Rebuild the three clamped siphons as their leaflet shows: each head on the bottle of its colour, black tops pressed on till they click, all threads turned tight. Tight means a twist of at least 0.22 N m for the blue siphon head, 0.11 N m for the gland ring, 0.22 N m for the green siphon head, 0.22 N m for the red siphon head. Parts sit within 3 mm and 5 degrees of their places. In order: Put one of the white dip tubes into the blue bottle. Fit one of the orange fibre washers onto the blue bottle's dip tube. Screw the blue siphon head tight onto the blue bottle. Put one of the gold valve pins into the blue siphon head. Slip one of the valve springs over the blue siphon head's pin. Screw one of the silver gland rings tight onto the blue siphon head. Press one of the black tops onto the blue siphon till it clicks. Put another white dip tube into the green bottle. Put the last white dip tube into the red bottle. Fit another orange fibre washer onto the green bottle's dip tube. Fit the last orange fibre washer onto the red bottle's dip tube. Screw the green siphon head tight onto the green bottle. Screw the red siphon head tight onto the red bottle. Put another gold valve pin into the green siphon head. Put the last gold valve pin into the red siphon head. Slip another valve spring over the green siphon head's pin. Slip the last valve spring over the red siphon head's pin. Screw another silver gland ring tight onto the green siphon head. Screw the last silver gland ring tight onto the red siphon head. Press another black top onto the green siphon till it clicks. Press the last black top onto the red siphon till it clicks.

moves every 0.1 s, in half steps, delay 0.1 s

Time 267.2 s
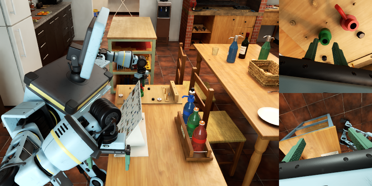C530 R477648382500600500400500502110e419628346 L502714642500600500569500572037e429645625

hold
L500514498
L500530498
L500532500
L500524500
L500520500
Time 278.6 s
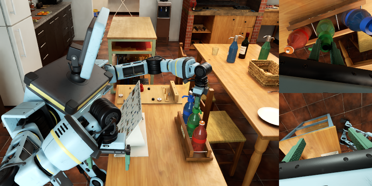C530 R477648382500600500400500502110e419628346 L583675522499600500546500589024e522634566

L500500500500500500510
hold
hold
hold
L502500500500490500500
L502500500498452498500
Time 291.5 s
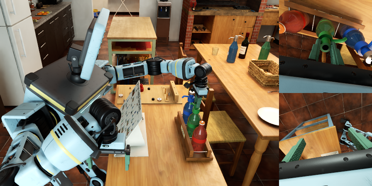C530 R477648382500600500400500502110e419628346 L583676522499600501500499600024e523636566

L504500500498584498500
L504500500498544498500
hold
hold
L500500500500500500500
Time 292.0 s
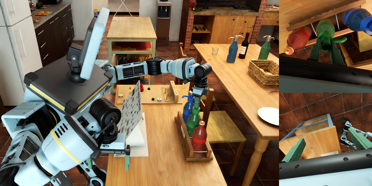C530 R477648382500600500400500502110e419628346 L583676522499600501547500588024e523636566

hold
hold
hold
L502500500500500500510
hold
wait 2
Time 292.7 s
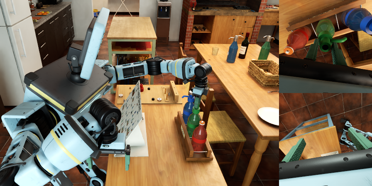C530 R477648382500600500400500502110e419628346 L583676522499600501548500588034e523636566

L498500500500498500500
L500500500498466498500
L502500500498424498500
L502500500498400500500
L500500500498394502500e500496500
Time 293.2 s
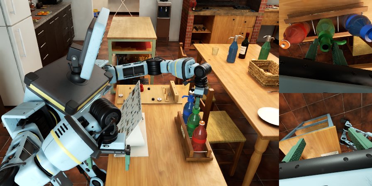C530 R477648382500600500400500502110e419628346 L583676522500600500522500598034e523636567

L500500500500394502500
L500498500500394500500
L500500500500392500500
L500500500500394500500e500498500
L500502500500394502500
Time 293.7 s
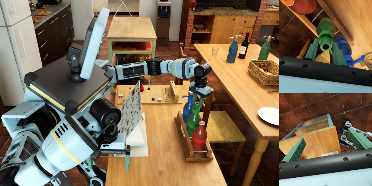C530 R477648382500600500400500502110e419628346 L583675522500600500429500571034e523636567

L500500500498394500500
L500500500498392500500
L500500500500394502500e498496500
L500500500500392502500
L500498500500392500500
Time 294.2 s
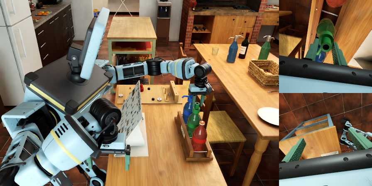C530 R477648382500600500400500502110e419628346 L583676522500600500405500468034e523636566

L500500500500394500500
L500500500498394500500e500498502
L500502500498392500500
L500500500498394502500
L500500500500394502500
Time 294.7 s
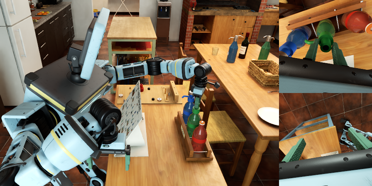C530 R477648382500600500400500502110e419628346 L583676522500600500467500406034e523636567

L500500500500394502500e500496498
L500500500500392500500
L500500500500392500500
L498502500498392500500
L500500500498394500500e500498502
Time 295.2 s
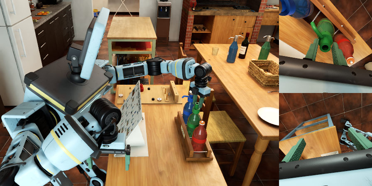C530 R477648382500600500400500502110e419628346 L583676522500600500562500421034e523637566

L502498500500394500500
L500498500500394500500
L498502500500426500500
L500500500498468500500
hold
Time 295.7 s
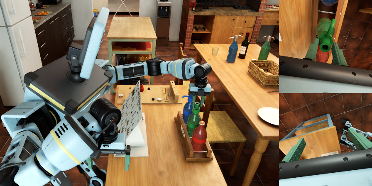C530 R477648382500600500400500502110e419628346 L583676522500600500600500500034e523637566

L500500500500500500466
hold
hold
L502500500
L502500500500502500500
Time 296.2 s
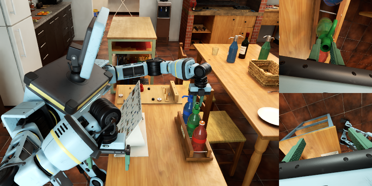C530 R477648382500600500400500502110e419628346 L583676522500600500600500504024e523637566

L502500500500532500500e500492500
L502500500500574500500
L502500500500598498500
L502500500500604498500
L502500500500606498500e502496498
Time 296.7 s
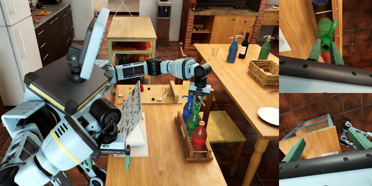C530 R477648382500600500400500502110e419628346 L583676522500600500591500460024e523637566

L502500500500606498500
L502500500500604498500
L502500500500602498500
L502500500500604498500e498496504
L502500500500606496500
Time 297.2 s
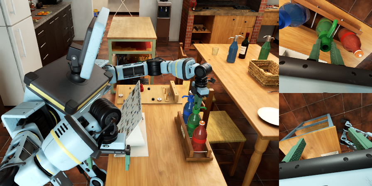C530 R477648382500600500400500502110e419628346 L583676522499600500517500401024e523637566

L502500500500604496500
L502500500500604498500
L500500500500604498500e498496504
L502500500500604498500
L502500502500606498500
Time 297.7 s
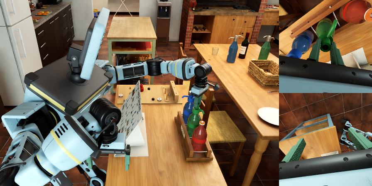C530 R477648382500600500400500502110e419628346 L583676522499600500428499431024e523636566

L502500502500606498500
L502500502500604498500e495496508
L502500500500604498500
L502500500500604498500
L502500502500604498500
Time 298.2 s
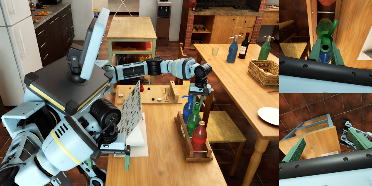C530 R477648382500600500400500502110e419628346 L583676522499600500405499532024e523636566

L502500502500606498500e498498504
L502500502498604498500
L502500500498586498500
L502500500498560498500
L502500500498534498500
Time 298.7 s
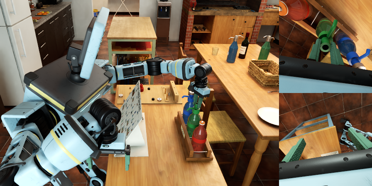C530 R477648382500600500400500502110e419628346 L583676522499600500463499593024e523636566

hold
hold
L502500500498504498512
hold
hold
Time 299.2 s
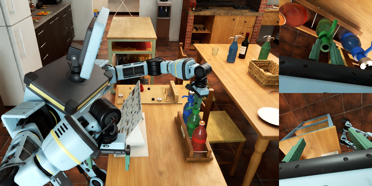C530 R477648382500600500400500502110e419628346 L583676522499600500472500596024e523637566

L500500500500500500500
hold
hold
hold
L500476502
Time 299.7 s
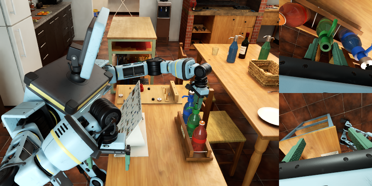C530 R477648382500600500400500502110e419628346 L583676522500600500473500596036e523637566

L498454506500498500500
L486452525500486500500e490472521
L472464550500472500500e482482551
L462478575500454500500
L455492591500442500500
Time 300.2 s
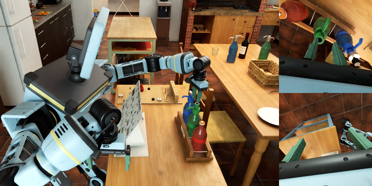C530 R477648382500600500400500502110e419628346 L580667527500600500463500593036e520632571

L452498595500436500500
L450506594500434502500
L451510592498434502500
L453512593498434502500
L452514595500434502500
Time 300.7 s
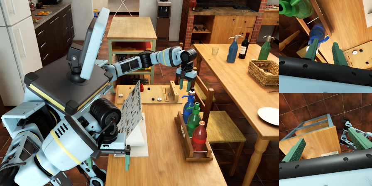C530 R477648382500600500400500502110e419628346 L567667552500600500417501556036e508636595

L453516593500436502500
L453518593500434500500
L453518593500434500500
L455518593500436502500
L455520591500436502500
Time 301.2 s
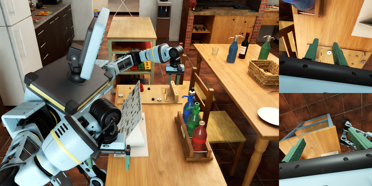C530 R477648382500600500400500502110e419628346 L552672581501600500400501491036e485641615

L453522591500436502500
L453524593500434500500
L455524591500434500500e432512529
L453524593500434500500e432518525
L455526591500436500500
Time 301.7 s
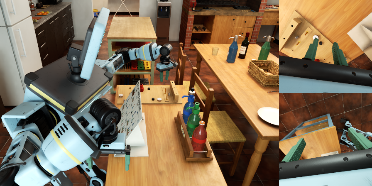C530 R477648382500600500400500502110e419628346 L541677603500600500421500439036e469642622

L455528591500436500500
L455530589500436502500
L455530591500434500500
L455532591500434500500
L455532589500436500500e458510503
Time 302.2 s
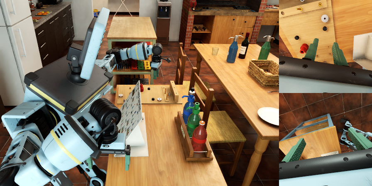C530 R477648382500600500400500502110e419628346 L526686630500600500477500403036e450645626

Re498496500 L455534589500436500500e464514501
L457536589500434500500
L459538587500436500500
L457544587500436500500
L457544585500434500500
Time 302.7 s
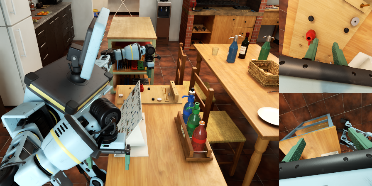C530 R477648382500600500400500502110e419628346 L515695652500600500532500405036e443647626

L457548583500434500500e498516500
L464556575500438500500
L469562566500442500500
L481552543502464500500
L490540521502486500500
